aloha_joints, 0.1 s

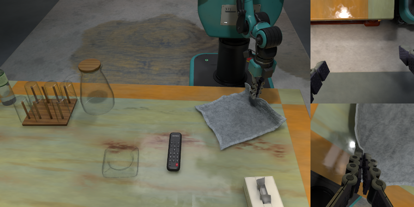R joints -22 68 154 0 94 0, 542 29 80, -7 -3 -100, 38 -92 0, 2. L joints 27 40 140 15 94 -107, 520 358 273, 5 -26 -96, -99 -17 0, 116. Torso joints 9. Camera 1517 -211 845, -76 -12 -64, -11 99 -7
[0.476, 0.692, 2.448, 0.256, 1.643, -1.866, 1.00, -0.383, 1.191, 2.695, 0.003, 1.646, -0.008, 0.02, 0.009]

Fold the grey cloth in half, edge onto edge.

[0.476, 0.692, 2.448, 0.256, 1.643, -1.866, 1.00, -0.288, 1.179, 2.644, -0.008, 1.684, -0.103, 0.00, 0.009]
